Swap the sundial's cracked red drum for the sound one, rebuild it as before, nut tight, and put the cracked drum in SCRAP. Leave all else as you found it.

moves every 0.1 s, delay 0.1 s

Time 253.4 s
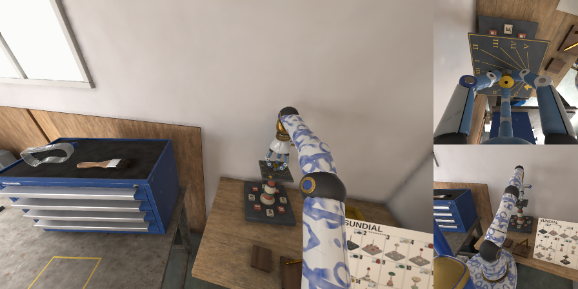C533 R571621395500600501449501414022t500483646i516510645m482510646e564575315

hold
hold
hold
hold
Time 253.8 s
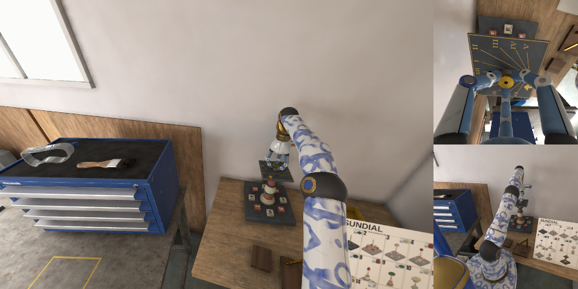C533 R571621395500600501449501414021t500483646i516510645m482510646e564575315

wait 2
R500500500
R500498500
R500496500
R500494500
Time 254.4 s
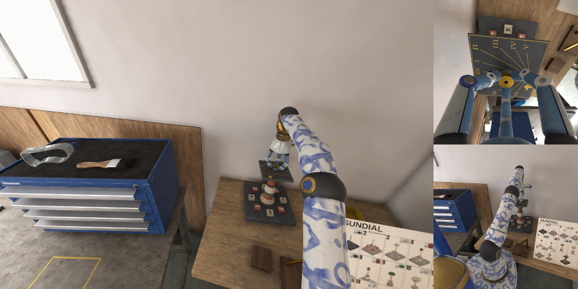C533 R571621395500600501449501414022t500483646i516510645m483511646e564575315

hold
hold
hold
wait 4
R501500499501500501500
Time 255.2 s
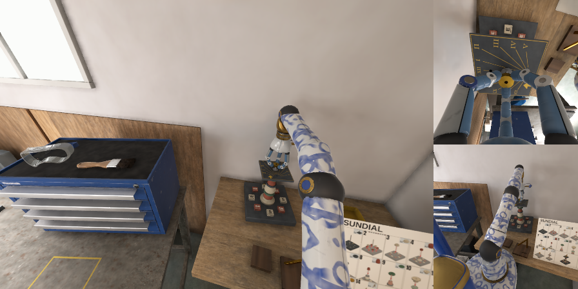C533 R571620395500600500449501414022t500483646i516510645m483511646e563576316

R501502499502500501500
R501503499502500501500
R500504500
R500504500
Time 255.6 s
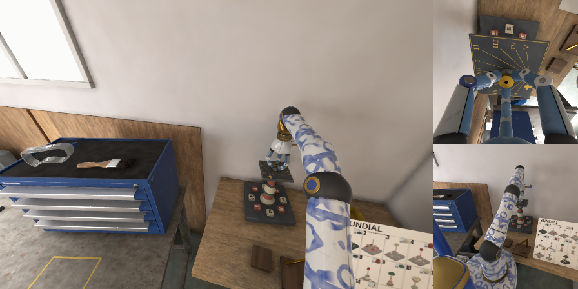C533 R571621395499600503449502414022t500483646i516510645m483511646e565573313

R500503500
hold
hold
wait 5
R500501499
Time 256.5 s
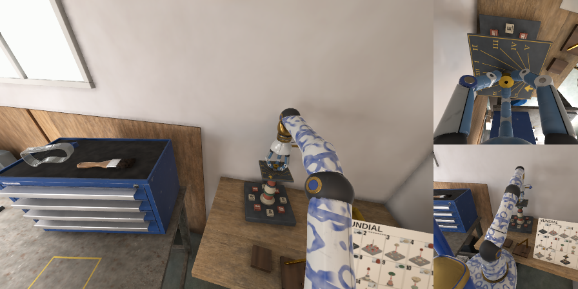C533 R571622395499600503449502414022t500483646i516510645m483511646e565573313

R500503499
R500503500
R500503500501504500500i484490491m518488490
R500502499501524500500
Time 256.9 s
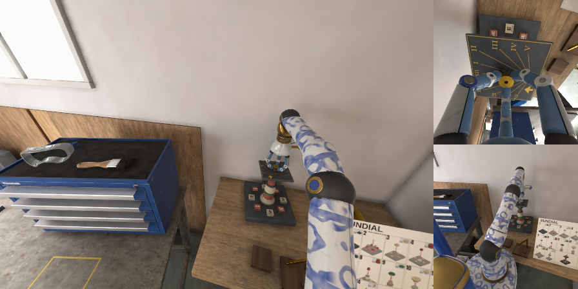C533 R571624395499600503447502415021t500483646i517509645m483511646e566572312

R500500499500545500500
R500501500500555499500e495500501
R500501500500557499500i482492491m516488490
R500500500501557500500
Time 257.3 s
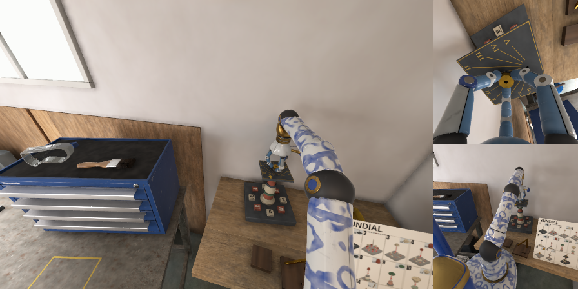C533 R571624395502600503404502473021t500483646i517509645m484511645e564572312

R500500500501558500500
R500500500501557500500
R500500501500557499500
R500500501500557499500
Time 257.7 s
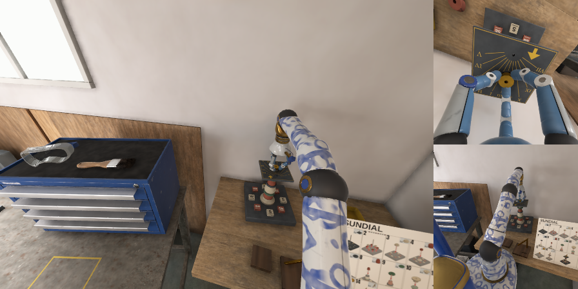C533 R571624394503600501416502555021t500483646i517509645m484510645e560572314

R500501501501557500500
R500500501501557500500
R500500501501557500500
R500500501501557499500
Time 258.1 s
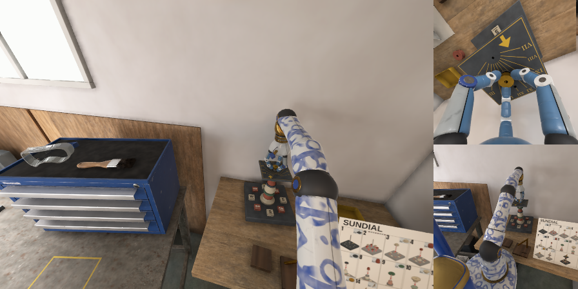C533 R571624394502600498486502599021t500482646i517508645m484510645e558574316

R501500500500557499500i482494491m515488491
R501500501500558500500
R501500501501558500500
R501500500501558499500
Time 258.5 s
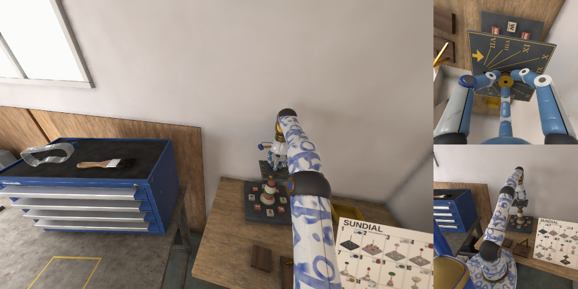C533 R571624395500600497564503577022t500482646i516509645m483509645e557577318

R501500500501558499500
R501500500501557500500
R501500499501557500500
R501500499500557500500
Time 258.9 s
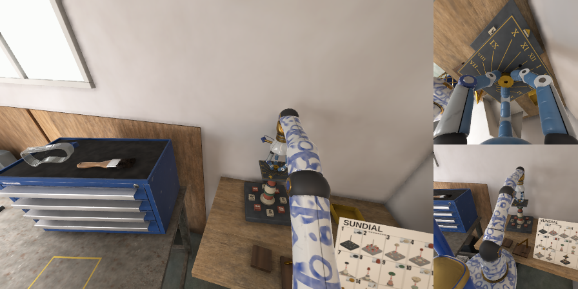C533 R571624394498600498600502502022t500482646i516509645m483509645e556576317

R501500499500557499500
R501500499500557499500
R501500499501558499500
R501500499501557500500
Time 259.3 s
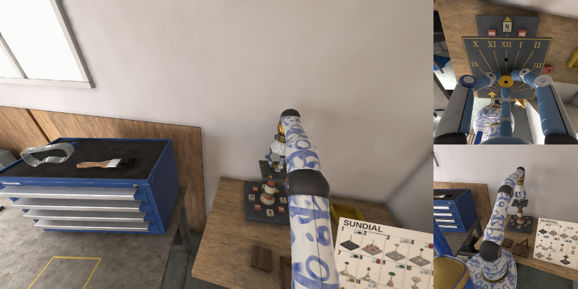C533 R571624395497600500567502426022t500482646i516509645m483509646e554574316

R500500499501553500500
R500500499500534500500
R500500499i483492492m517489491
hold
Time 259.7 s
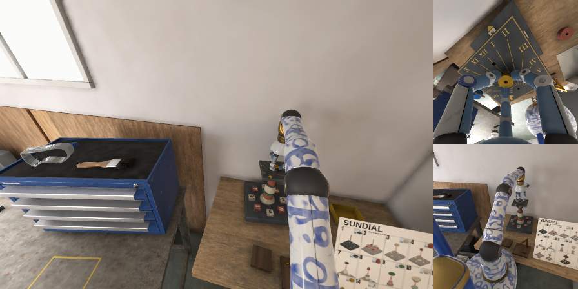C533 R571624395497600502522503403022t500482646i516509645m483509646e552572315

hold
Rt500508497i491496496m509494496
Rt500501500i500500499m501500500
Rt500499500i501501500m499500500
R500501499500496500500t500499500i501501500m499501500
R500501500500477500500t500498499i501501499m498501499
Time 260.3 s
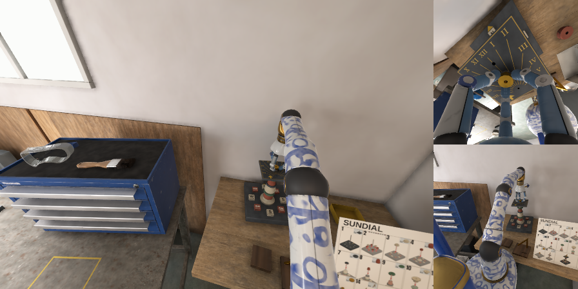C533 R571624394497600502529502404026t500479647i518510646m481510646e553572315

R500500500499456500500t500498500i502501500m498501500
R500500500499446500500t500493499i506504500m494504500
R500499500500443500500t500493500m495503501
R500499500500442501500t500495500i504502501m497502501
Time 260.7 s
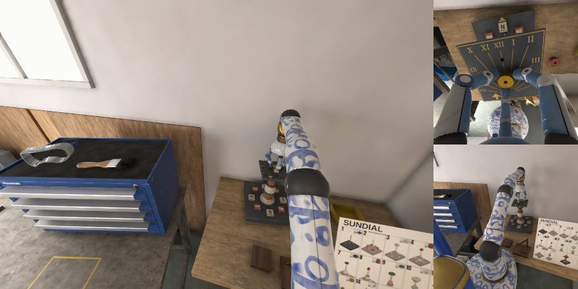C533 R571624394497600499583502445036t500474646i522513646m477513646e555574316

R501499500499442501500m499501500
R500500501499443500500i501500501
R500500500499443500500
R500499499499442500500
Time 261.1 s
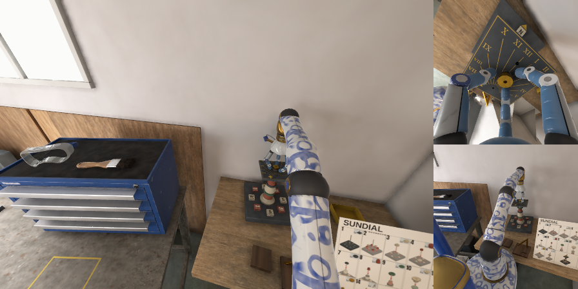C533 R571624395499600497596502526040t500472647i524514647m476514646e556577318

R500500500499443501500
R500500500499443501500
R500500500500443501500
R500499500500443500500
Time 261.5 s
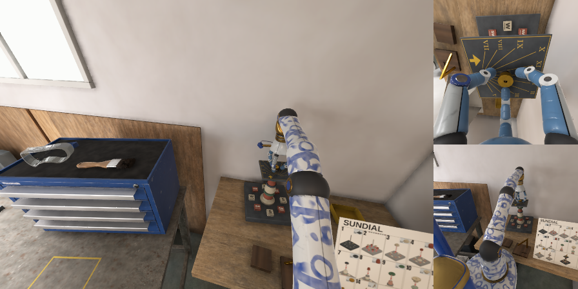C533 R571624395501600497544502590040t500472647i524514647m476514646e557576318

R500499499499443500500
R500499500499443500500
R500500500499443501500e507495493
R500500499499443501500
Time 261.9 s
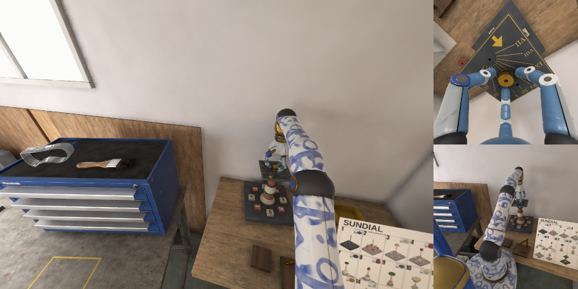C533 R571624395503600499462502592040t500472647i524514647m476514646e559574316

R500500499500443500500
R500499500500442500500
R499499500499443500500
R501500500499443500500
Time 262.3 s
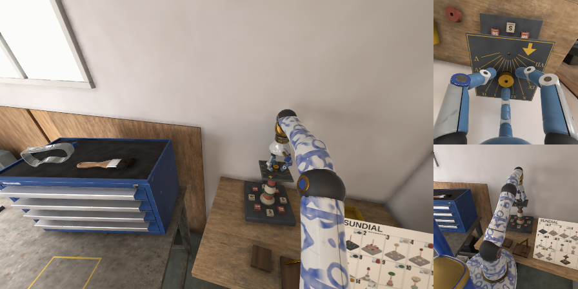C533 R571624395503600501405502532040t500472647i524514647m476514646e561572313

R500500500499443501500t500503500i497499500m502499500
R500499499499443501500t500505500i495497500m504498500
R500500500500443500500t500505500
R500500500500443500500t500505500i495497500m503498501
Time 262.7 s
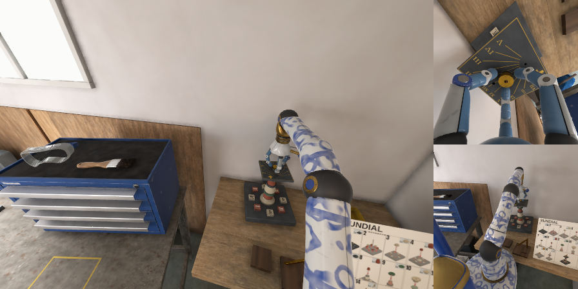C533 R571624394501600503413502450032t500476647i521512647m479512646e564571312

R500499500499447500500t500505500i495497500m503498500
R501500500499466500500t500505500i495497500m504498500
R500500500500487501500t500505500i495497500m505497500
Rt500502499i496498498m503498499
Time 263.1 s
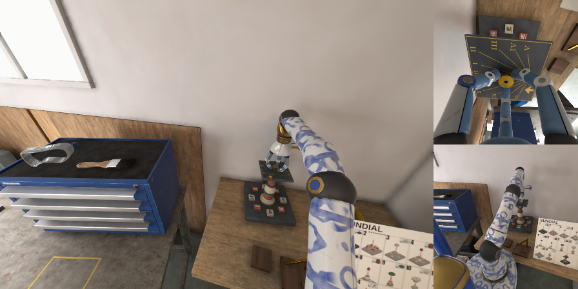C533 R571624394499600503449502414025t500481647i517510648m481511647e566572312

R500500500500504500500t500508496i489494494m510495495
R500500500500524499500t500514493i483490489m517491490
R500500500501545499500t500515492i481489488m519490489
R500499500501555500500t500514493i481489489
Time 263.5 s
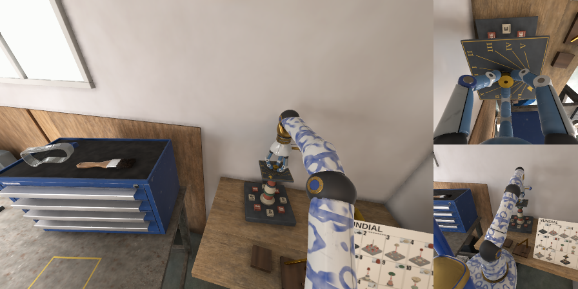C533 R571624394501600503423502436022t500482646i516509646m483510646e565571312

R500499500501557500500
R500499500501557500500m517489490
R500499500501557499500i481490489
R500499501500558499500
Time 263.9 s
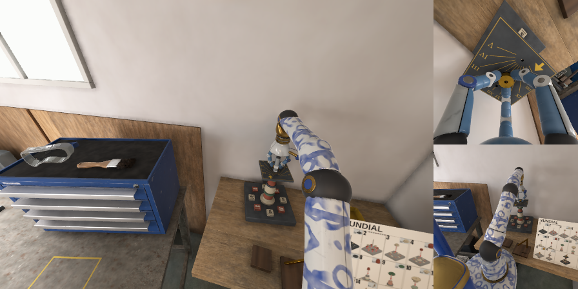C533 R571624394503600502401502515022t500482646i516509646m483510646e562571313

R500499501500557500500
R500499501501557500500
R500499501501557499500
R500499501501558499500
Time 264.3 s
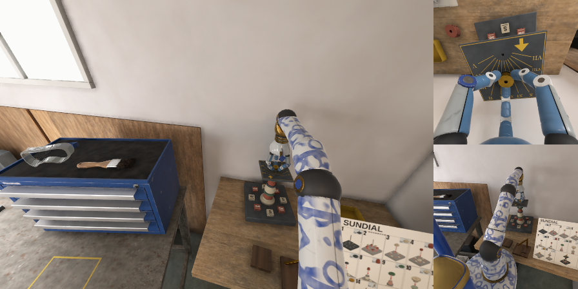C533 R571624394503600499446502584022t500482646i517509646m483510646e559573315

R501498501501558499500
R501498500501557500500
R501499500501558500500
R501499500501558499500
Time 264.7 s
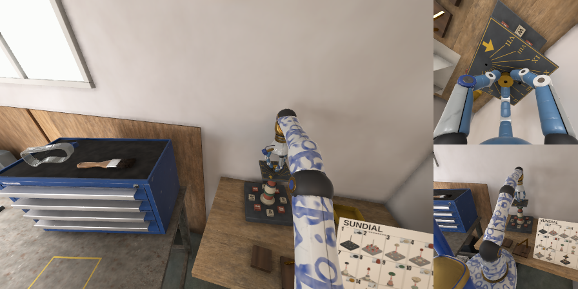C533 R571624394501600497527502596022t500481646i516508646m483510646e557575317

R501498500500558499500
R501498500501557500500
R501499500501557500500
R501499499501557499500
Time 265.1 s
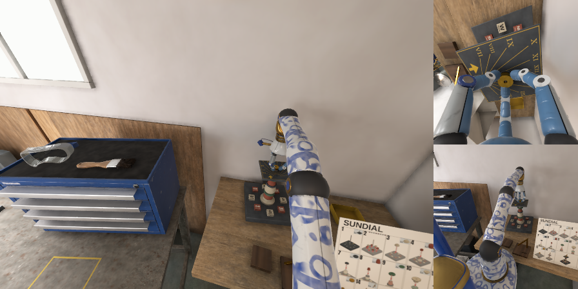C533 R571624395499600497590502543022t500481646i516508646m483509646e556577318

R501499499500557499500
R501498499500557500500e501498498
R501498499501557500500
R500499499501557499500
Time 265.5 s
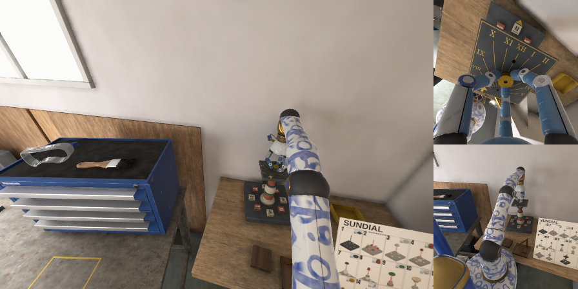C533 R571624394497600499592503461022t500481646i516509646m483509646e556575317

R500499499500557499500
R500498499500558500500
R500498499501553500500
R500499499501534499500
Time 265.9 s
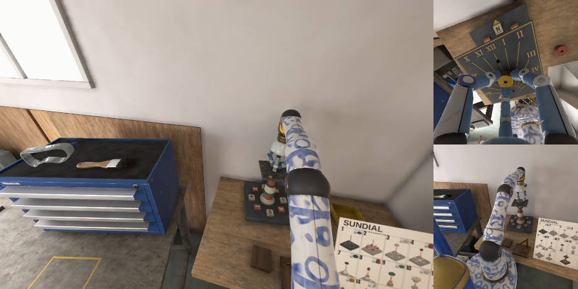C533 R571624394497600502533503406022t500482646i516509646m483509646e553572315

R500499499500513499500
hold
hold
hold
hold
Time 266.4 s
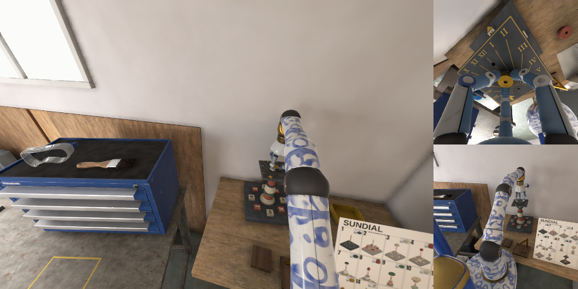C533 R571624394498600502522502403022t500481646i516509646m483509646e552572315

R500498499
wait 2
Rt500508497i490495496m509495496
Rt500501500i499500500m501500500
Rt500499500i501500500m499500500
R500499499500496501500t500498500i501501500m499501500
R500499499500476501500t500498499i501501499m499501499
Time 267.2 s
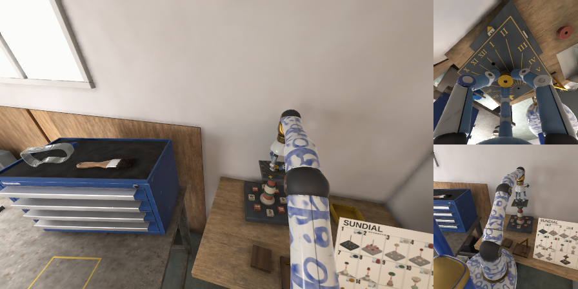C533 R571624394497600502524502403026t500479647i518510647m481510646e553572315

R500499500499455500500t500498499i502501499m498501499
R500500500499446500500t500494500i506503500m495503500
R499501500499443500500t500494500i506503500
R500500500500443501500
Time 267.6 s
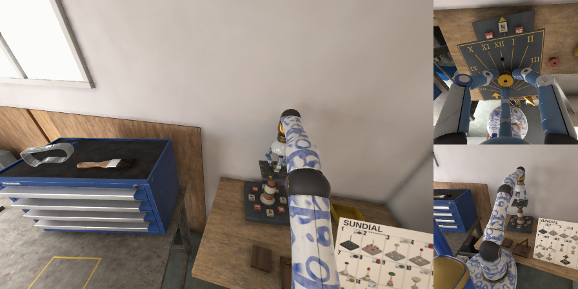C533 R571624394497600499584502445035t500474646i522512646m478512646e555574316

R500500500499443501500t500498500i502502500
R500500500499442500500m499501500
R500500500500443500500
R500499500500444501500
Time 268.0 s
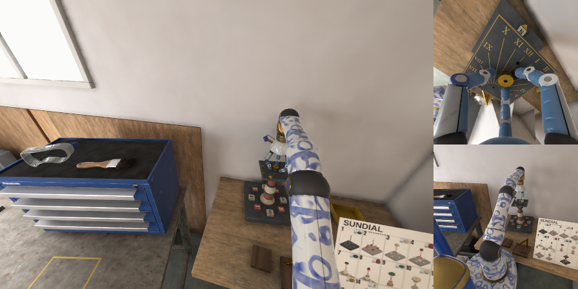C533 R571624394499600497596502526040t500472646i524514646m476513646e556576317

R500499500499443501500
R500500500499443500500
R500500499499443500500
R500500499499442500500
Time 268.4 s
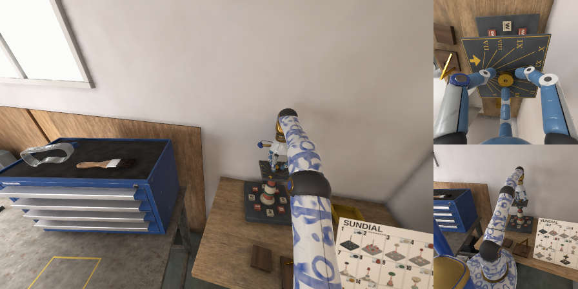C533 R571624394501600497545502590040t500472646i524514646m476514646e557576317

R500500500499442500500
R500500500499443500500
R500500500499443501500
R500500500499443501500
